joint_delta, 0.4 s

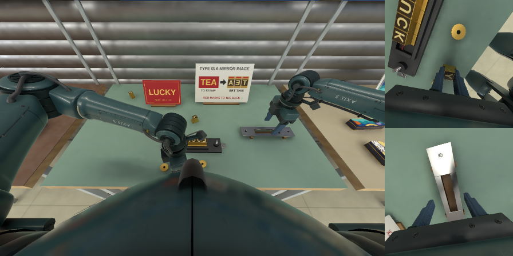R joints 80 62 -90 94 -95 81 -57, 473 -347 58, 1 1 -100, -100 0 -1, 70. L joints 86 24 -105 125 -102 79 -154, 294 47 43, -1 -1 -100, -97 -24 1, 21. Torso joints 364. Base. Head 0 51. Camera 106 0 487, 63 0 -77, 0 -100 0

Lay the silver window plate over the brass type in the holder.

R500499500499500500500500 L538516563496574542703479 B500500500
